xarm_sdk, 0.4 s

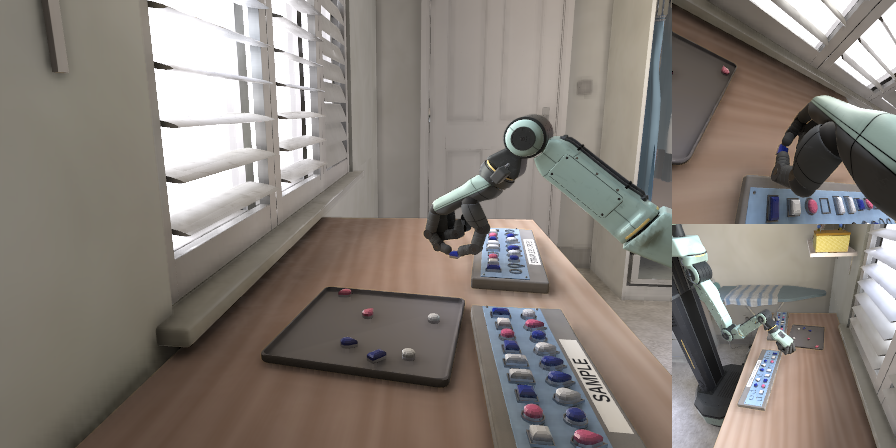R 609 -122 52, 0 0 -100, 94 -34 0, 4, tips 22 38 129, 24 69 130, 8 53 80, -14 50 71. Base. Camera 534 831 333, 31 -93 -22, -95 -31 -3
arm.set_servo_cartesian([609.0, -121.6, 51.7, 180.0, -0.2, 69.9])
arm.set_gripper_position(29)
arm.move_thumb(22.3, 37.7, 128.6)
arm.move_index(24.4, 68.7, 130.3)
arm.move_middle(8.4, 52.7, 79.9)
arm.move_ring(-13.6, 50.5, 71.4)
base.move(0.0, 0.0, 0.0)

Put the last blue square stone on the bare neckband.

arm.set_servo_cartesian([558.9, -202.1, 50.5, 180.3, 0.2, 83.7])
arm.set_gripper_position(2)
arm.move_thumb(23.0, 40.8, 127.3)
arm.move_index(24.4, 66.0, 129.1)
arm.move_middle(8.3, 52.7, 80.6)
arm.move_ring(-13.6, 50.5, 71.3)
